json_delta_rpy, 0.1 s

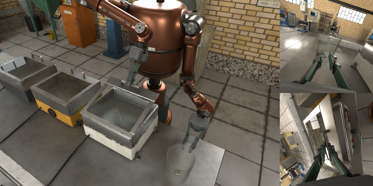R 499 101 1158, 54 -1 -84, -84 0 -54, 11. L 580 481 976, 98 0 -18, 0 -100 0, 21. Camera 1167 569 1730, -67 -41 -62, -52 85 0

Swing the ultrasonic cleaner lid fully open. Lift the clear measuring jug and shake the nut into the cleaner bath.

{"right": {"position": {"x": 14.2, "y": 0.1, "z": 17.3}, "rotation": {"roll": 0.0, "pitch": 1.8, "yaw": 0.0}, "grip": 0.00}, "left": {"position": {"x": -1.2, "y": -2.2, "z": 16.8}, "rotation": {"roll": 0.0, "pitch": 0.1, "yaw": -0.5}, "grip": 0.00}}
